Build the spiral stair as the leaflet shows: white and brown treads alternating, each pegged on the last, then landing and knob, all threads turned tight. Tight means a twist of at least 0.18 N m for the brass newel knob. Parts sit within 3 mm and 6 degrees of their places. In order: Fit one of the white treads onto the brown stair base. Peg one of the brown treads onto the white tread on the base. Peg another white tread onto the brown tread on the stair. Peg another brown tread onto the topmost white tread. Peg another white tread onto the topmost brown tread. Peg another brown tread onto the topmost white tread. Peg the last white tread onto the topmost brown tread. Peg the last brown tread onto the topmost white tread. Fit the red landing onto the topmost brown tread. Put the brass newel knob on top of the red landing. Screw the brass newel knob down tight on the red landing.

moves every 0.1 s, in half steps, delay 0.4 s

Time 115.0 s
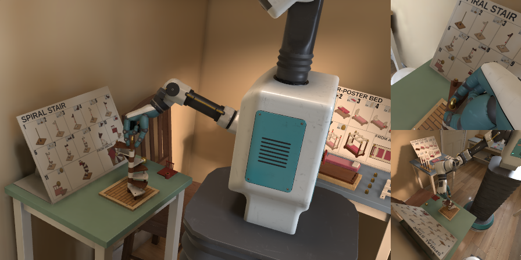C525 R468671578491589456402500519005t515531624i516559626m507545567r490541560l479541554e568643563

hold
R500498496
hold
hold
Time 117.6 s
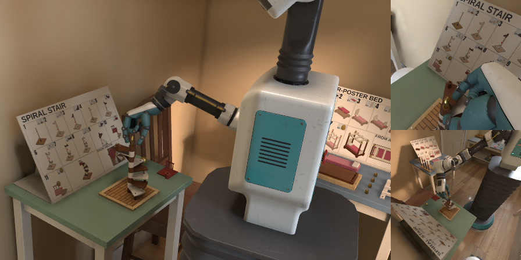C525 R469667583491589456402500521013t515527625i515567625m506544574r490540566l479539559e569639567

R513494513500536500500
R515500510500538500500
R515504506500540500500
R516508504500540500500
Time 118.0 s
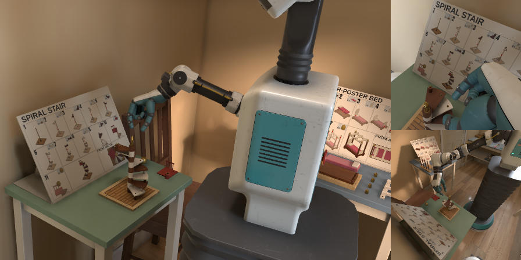C525 R471660590483589458407500538013t515527625i515567625m506543574r490540566l479539559e576631572

R516510502500538500500
R518510500500538500500
R520512498500540500500
R520514498500540500500
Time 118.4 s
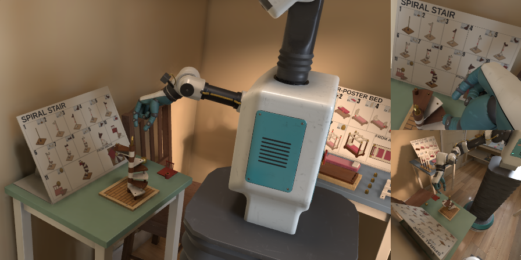C525 R474661592472589464422500562013t515527625i515567625m506543574r490540566l479539559e585628572

R520514498500540500500
R523514496500540500500
R525514497500538500500
R525516497500538500500
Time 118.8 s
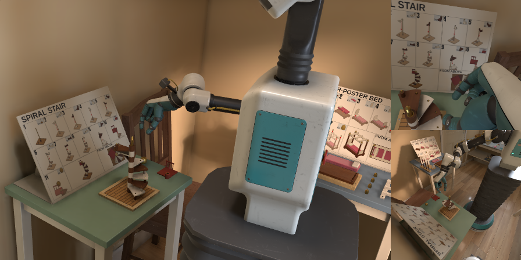C525 R478664593463589474442500581013t515527625i515567625m506543574r490540566l479539559e590630569

R525516497500540500500
R523516496500540500500
R523516494500540500500
R525516495500538500500
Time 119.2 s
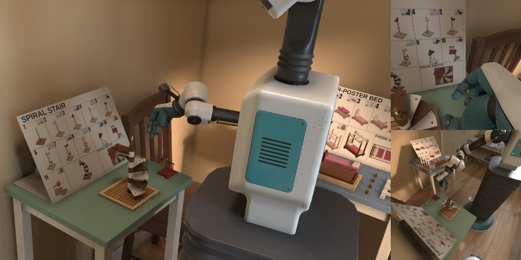C525 R483667593457589485468500595013t515527625i515567625m506543574r490540566l479539559e591639562

R525518497500538500500
R525518497500538500500
R523520496500540500500
R525520497500540498500
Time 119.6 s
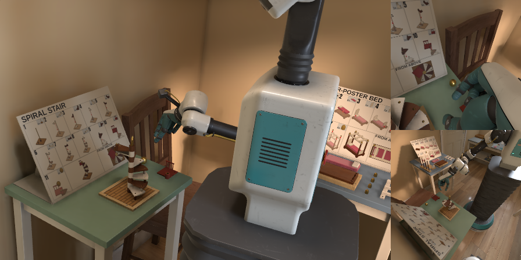C525 R488671593454589496492501600013t515527625i515567625m506543574r490540566l479539559e589648553

R523522496500540498500
R522520498502538500500
R522524498500538500500
R522524500500540500500
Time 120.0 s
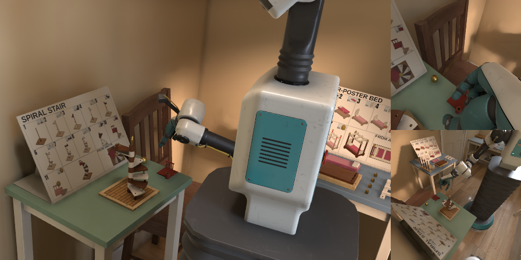C525 R493675593454589509521501598013t515527625i515567625m506543574r490540566l479539559e584658542

R522526502500540500500
R520532502500540500500
R517534506500538500500
R515542510502538498500
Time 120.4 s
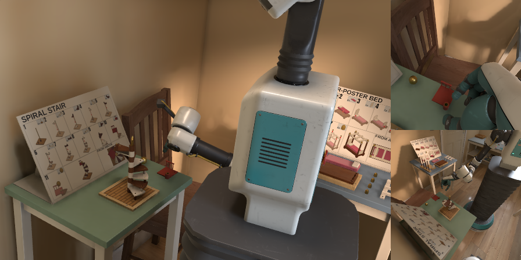C525 R498680594459589521547501588013t515527625i515567625m506543574r490540566l479539559e577663532

R513548513502536498500
R504552517500530500500
R500550520500522500500
R496540518500514500500
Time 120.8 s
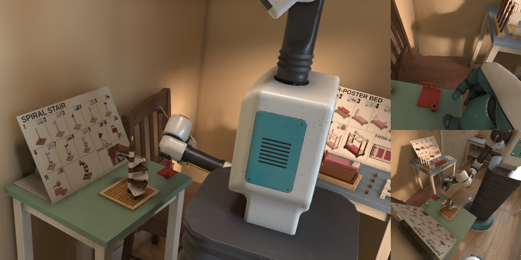C525 R503689596468589533572500569013t515527625i515567625m506543574r490540566l479539559e570666527

R497526512500508500500
R498510504500504500500
hold
R500496498
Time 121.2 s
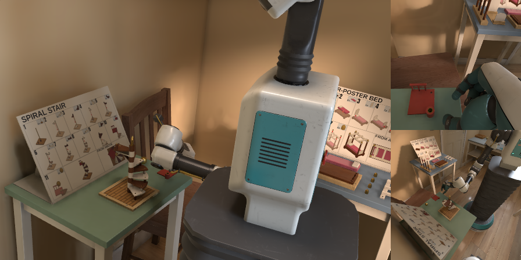C525 R504699600474589538583500556013t515527625i515567625m506543574r490540566l479539559e565666526

hold
hold
hold
hold
R498496500
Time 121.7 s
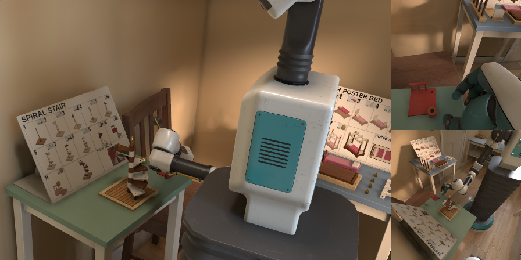C525 R504701601475589539584500554013t515527625i515567625m506543574r490540566l479539559e562666527

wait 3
R495508508
R488520519502500500500
R481532528502502500500
R479540530
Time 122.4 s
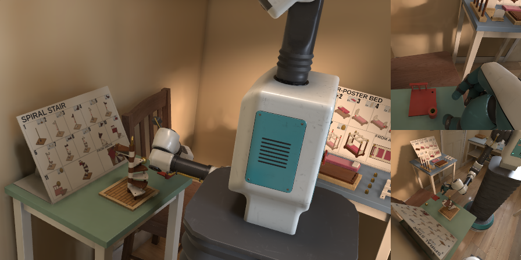C525 R504701601475589539584500554013t515527625i515567625m506543574r490540566l479539559e562666527

R483542522
R491538511
R496526504
R500518500
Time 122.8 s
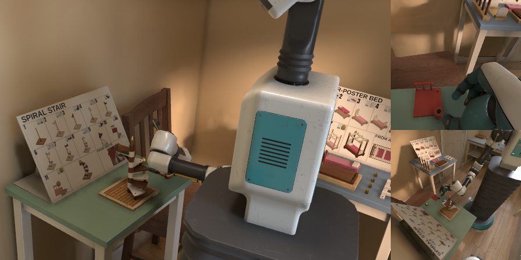C525 R502705605475588540584500553013t515527625i515567625m506543574r490540566l479539559e559665528

R500508498
hold
hold
Rt500506500i500497501
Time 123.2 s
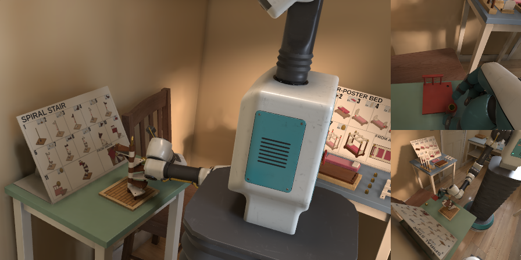C525 R499714609475588540585500553013t515527625i515567625m506543574r490540566l479539559e554664529

hold
Rt500505500i500495500
Rt500505500i500493500
Rt500505500i501493500
Rt500501499i500497499
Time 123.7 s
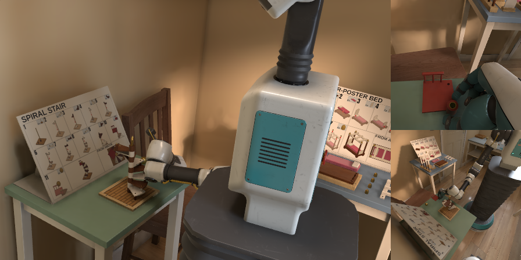C525 R499715609475588540585500553010t515530625i515566626m506543574r490540566l479539559e554664529

Rt500506498i501494498m500500499r500500499l500501499
Rm500500497r500500497l501500498
Rt501508498i501494498l501500497
Rm500500497r500500497l501500497
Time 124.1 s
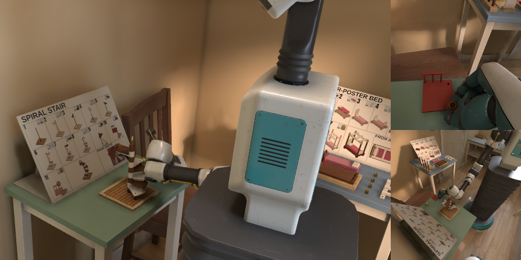C525 R499715609475588540585500553004t515533625i515562627m506543574r490540566l479539559e554664529

Rt501507498m500500497r500500497
hold
Ri501493498m500500497r500501498l500501499
hold
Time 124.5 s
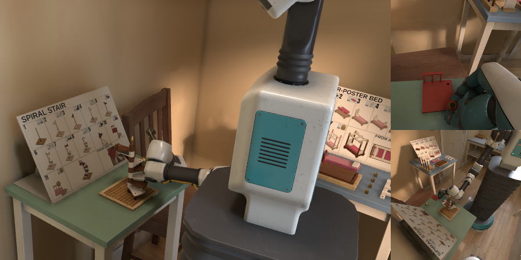C525 R499715609475588540585500553004t515533624i516561626m507543571r490540562l479539556e554664529

R500484498
R502462496
R500436496500496500500
R496414498500488500500
R490408497500478500500r500501499l500501499
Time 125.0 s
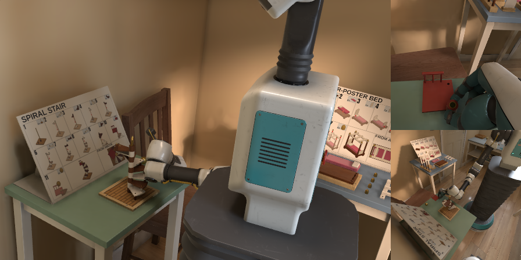C525 R499715609475588540585500553003t515534624i516561626m507544567r490541560l479540555e554664529

R487418495500470500500
R484430496502466500500
R480442496500464500500
R480450496500462500500
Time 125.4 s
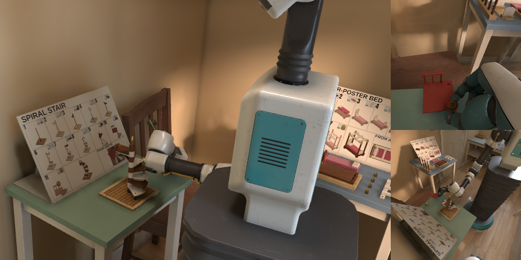C525 R499704609473588539583500556003t515534624i516561626m507544567r490541560l479540554e557664531

R480456496500460500500
R480460496500460500500
R480462496500462500500
R480464496500462502500
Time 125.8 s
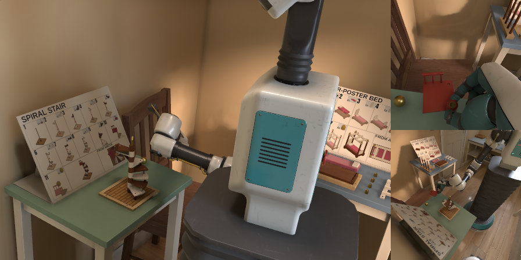C525 R495688607464588530565500576003t515534624i516561626m507544567r490542559l478541554e565663535

R478466496500462502500
R478468496500462500500
R481470494500462500500
R479470494500460500500
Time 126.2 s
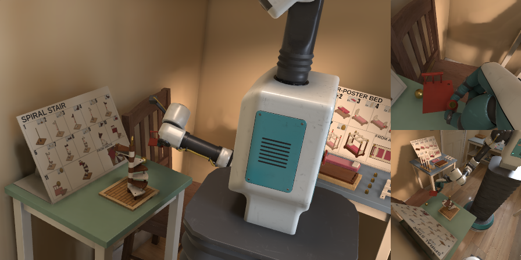C525 R490680607457588519541500591003t515534624i516561626m507544567r490542559l478541554e572660542

R478470496500460500500
R478472496500462500500
R481472494500462502500
R479472492500460502500
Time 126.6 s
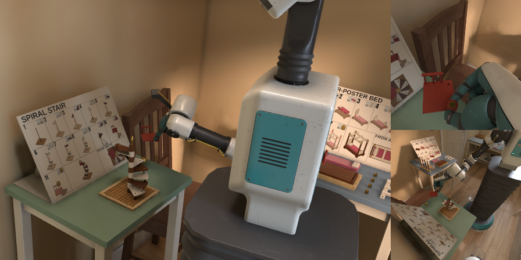C525 R486675606453588508517500598003t515534624i516561626m507544567r490542559l478541554e577655548

R479472492500460500500
R479474494500462500500
R479474492500462500500
R479474490500462500500
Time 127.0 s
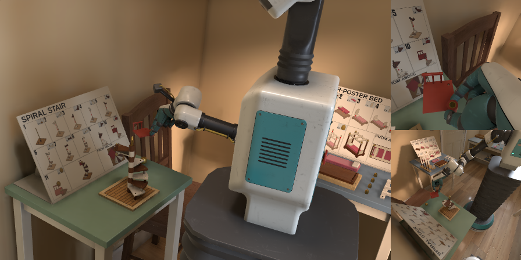C525 R482669604453588493485500599003t515534624i516561626m507544567r490542559l478541554e584644560

R479472490500462500500
R479474488500460500500
R480474484500460502500
R482476480500462502500
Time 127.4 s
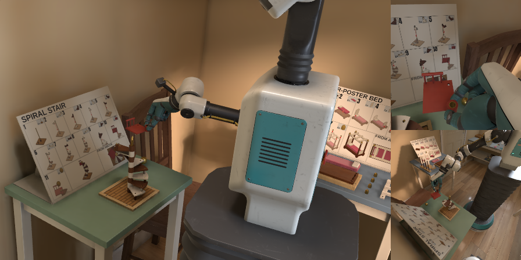C525 R478665602456588481462500592003t515534624i516561626m507544567r490542559l478541554e586636566

R484476476500462500500
R487476468500462500500
R490478461500462500500
R493484451500466500500
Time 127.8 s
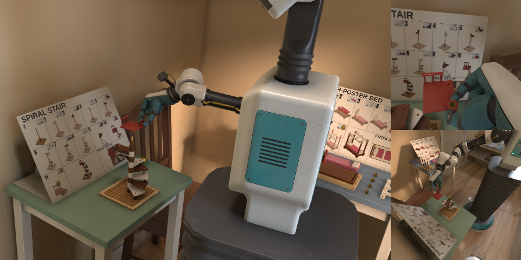C525 R474659599464588468434500575003t515534624i516561626m507544567r490542559l478541554e585628572

R494490445500474500500
R494494447500482500500
R494496459500488500500
R495498473
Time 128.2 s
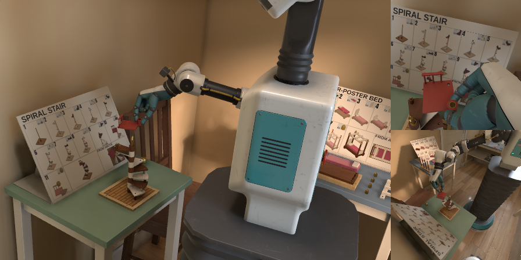C525 R472655592474588460416500555003t515534624i516561626m507544567r490542559l478541554e582626574

R497498488500498500500
hold
hold
R495502491
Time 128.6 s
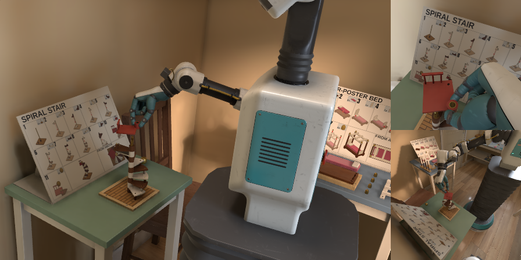C525 R471655583479588457410500544003t515534624i516561626m507544567r490542559l478541554e580629572

R490506483
R486508476
R488510479
R493516487
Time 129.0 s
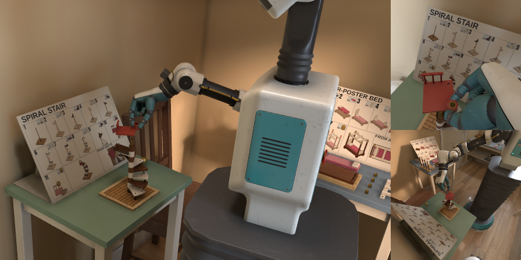C525 R471655582479588457410500544003t515534624i516561626m507544567r490542559l478541554e580629572

R499520494
R500526498
R500528498
R500524498
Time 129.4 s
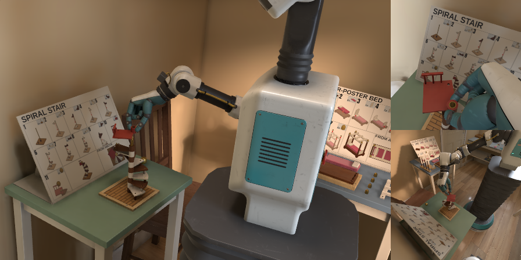C525 R468658578479588457410500544003t515534624i516561626m507544567r490542559l478541554e576637568

R500518498
R498510498
hold
hold
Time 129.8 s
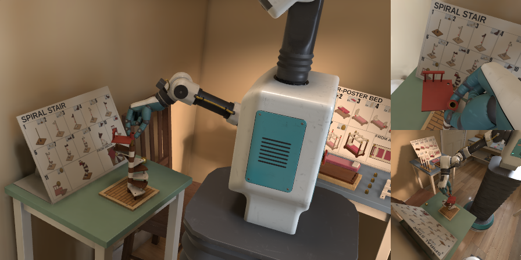C525 R468663578479588457410500544003t516534624i516561626m507544567r490542559l478541554e576640566

R500496498
hold
R500498498500498500500
R500498498500494500500
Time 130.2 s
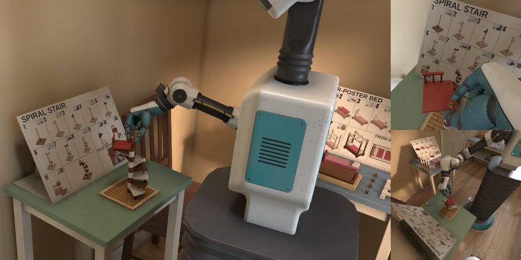C525 R468666578479588457410500544003t516534624i516561626m507544567r490542559l478541554e576641564

R498500498
R498502498
R500504498
R500506498
R500506498
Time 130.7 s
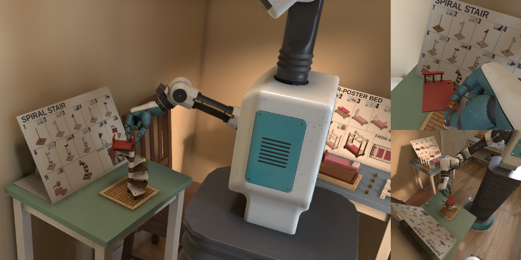C525 R469666578480588457409500542003t516534624i516561626m507544567r490542559l478541554e576641565

R498504498
R498502498
hold
hold
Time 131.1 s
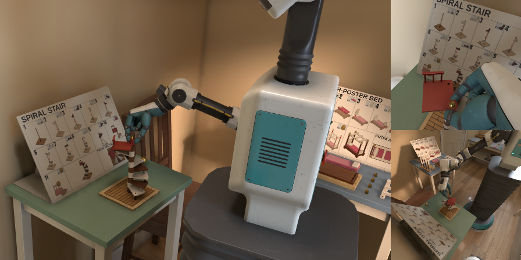C525 R469667578480588457409500542003t516534624i516561626m507544567r490542559l478541554e576642564

R500500498500492500500
R498500498500484500500
R498498500500478500500
R496498498500478500500
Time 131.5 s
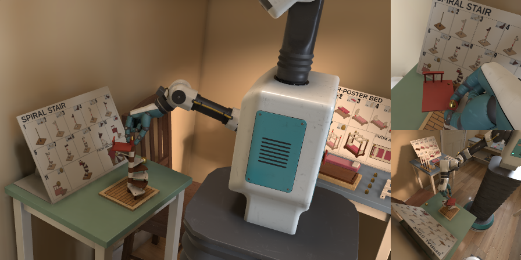C525 R468668578480588457409500542003t516534624i516561626m507544567r490542559l478541554e575642564

R496498498500478500500
R498498498500482500500t499505499i500495499
R498498498500490500500t500502500i500498500
Rt500499500i500501500
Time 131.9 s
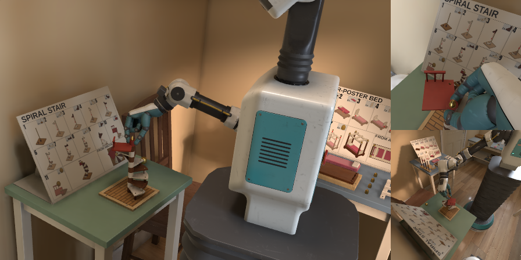C525 R468668578485588454405500531003t516534624i516561626m507544567r490542559l478541554e572641565

Rt500497500i500503500
Rt500496500i500505500
R500498498
hold
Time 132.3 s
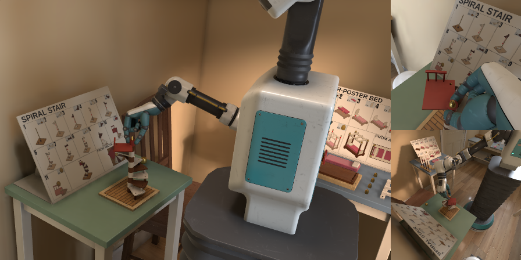C525 R468668578490588453402500521005t516533625i515561626m507544567r490542559l478541554e569641565

hold
Ri500501500
hold
hold
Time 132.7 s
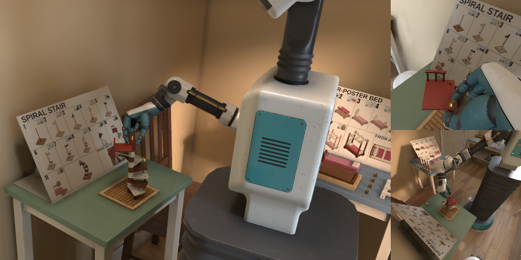C525 R468668578490588453402500521010t516529625i516565626m507544567r490542559l478541554e569641565

hold
R503484506i499501500
R504468519
R507458529502500498500m500500502r500500502l500500502
R507458531t499500500m500499503r500500503
R505466525504500498500i500499500m500498504r500500504
R504478517m500499503l500500502
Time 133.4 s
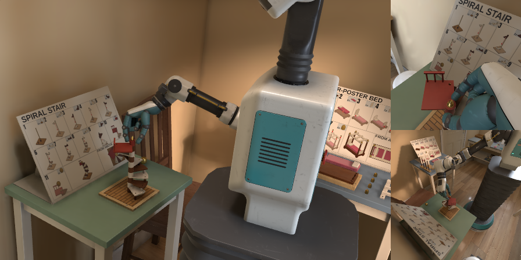C525 R469666580490588453402500521011t516528625i515566626m507544567r490542559l478541554e570639567

R503490508m500500502
R502496502502500500500m500501502r500500502l500500502
hold
Rl500499501
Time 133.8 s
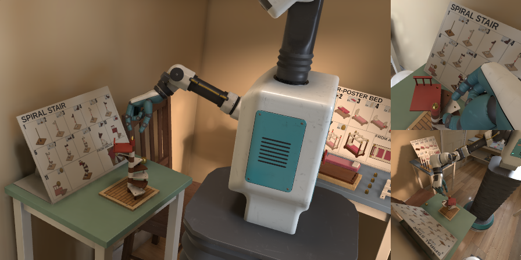C525 R470660586491589455402501521011t516528625i515566626m507542570r490541563l478541556e570635570

Rm499501502r500499501
hold
Rr500499501l501499501
R500496496
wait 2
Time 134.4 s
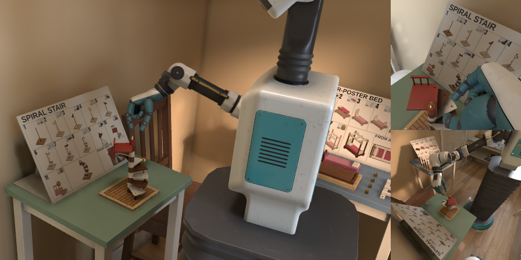C525 R470659587491589456402500521011t515528625i515566626m506543574r490541565l478540558e570634571

R500498496
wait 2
Rt499498500i500502500m500500501
Rt499490501i500512502m500500509
Rt499476502i502525502m499513534
Rt500470500i505531499m498542547
Rt501471496i505524497m500554537
Ri506515497m502543514
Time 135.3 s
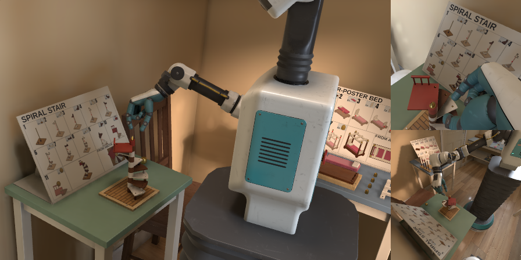C525 R470659586491589456402500521013t515527625i515567626m506543575r490540566l479539559e570634571

Rm502525501
Rm501512499
Rt500499500
R500498502t500513502i501493501m500491500
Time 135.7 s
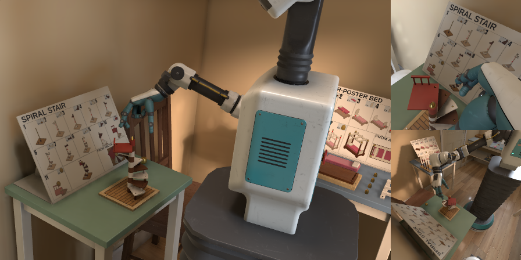C525 R470659586491589456402500521093t515491624i521604625m505595626r490540566l479539559e570634571

R502508514504502498500t500518501i501488500m500488500
R507518529506506499500t500514501i500491500m500488500
R511530547510508499500t500511500i500495498m500488500
R515538564514510498500t500513500i500492499m500488500
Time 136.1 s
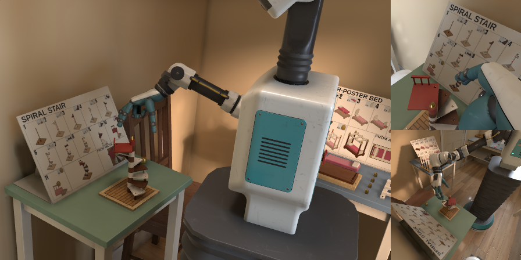C525 R470659587491589456402500521096t515491624i523601626m506603625r490540566l479539559e570634571

R516542576517512496500t500512500i500489500m500488500
R515542582517514494500t500510500i500488500m500488500
R517542584517514494500t500502500i500488500m500495500
R517542582519514494500t500502500i500495500m500495500
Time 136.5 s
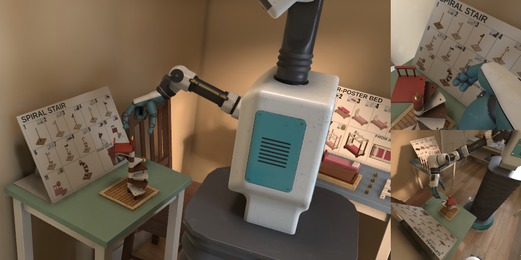C525 R472666597490592462403500526062t515510625i524589625m506586625r490540566l479539559e570634571

R517544582519514494500t500499500i500500499m500499500
R517544582519514494500t500504499i500499499m500497499r500500499l500500499
R515548580519512492500t499500500i500500501m500499500r499500500l500500501
R514548576519512492500t500504500i500498501m500498500r500500499l501500500
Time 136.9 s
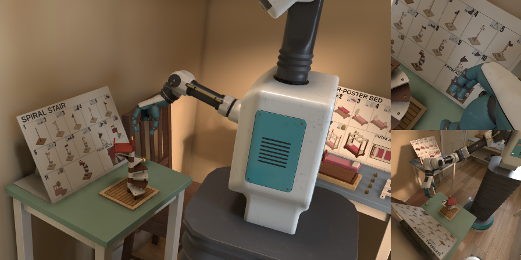C525 R476676615491596474406501535042t515518625i524575625m506576625r490540566l479539559e565636569

R509550563519512492500t500505499i500497500m500498500r500500497l500500498
R505550547517510492500t500503500i500498500m500499500r500500501l500500501
R499548528515508494500t500498500m500501500r500500501l500500501
R496544514513506493500
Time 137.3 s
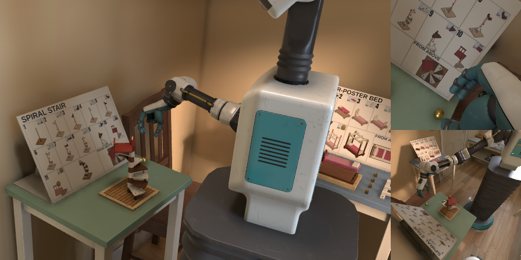C525 R478685631494599485410500543040t515520624i524575626m506574625r490540566l479539559e558636568

R494534499511504495500
R495520493
R499508494504500498500
hold
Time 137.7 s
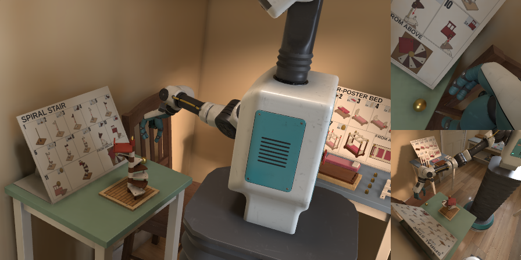C525 R479698641499600497413501549037t515521624i524573626m506573625r490540566l479539559e545636566

hold
hold
hold
hold
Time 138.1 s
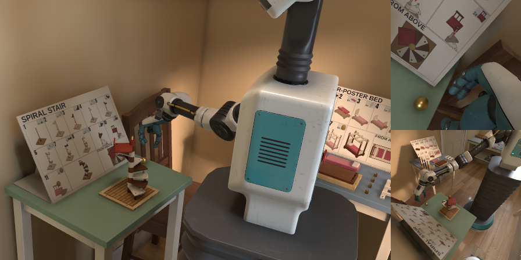C525 R478701641500600500413500549038t515520624i524573626m506573625r490540566l479539559e543637564

R502492496
hold
R504494496
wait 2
R499496494
R494506485
